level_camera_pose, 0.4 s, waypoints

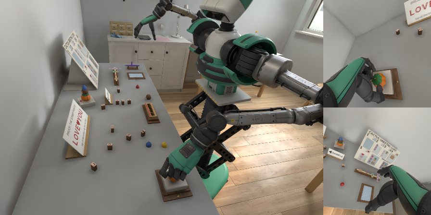R -76 244 1181, -1 100 0, -100 -1 -1, 96, tips 15 -12 123, 21 106 124, 4 106 125, -13 107 122, -28 104 102. L 93 491 386, -2 99 12, 78 -6 62, 27, tips 16 -17 106, 16 -76 107, 7 -43 74, -10 -41 65, -22 -40 58. Base. Camera 550, 6 54 84, 99 -10 0
R481561545499600500400499499096t500500500i500500500m500500500r500500500l500500500 L523623346498599512578494562027t500500500i500500500m500500500r500500500l500500500 B500500500

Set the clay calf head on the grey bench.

L523608346498599512578494562027t500501500i500499501r500501501l501501501
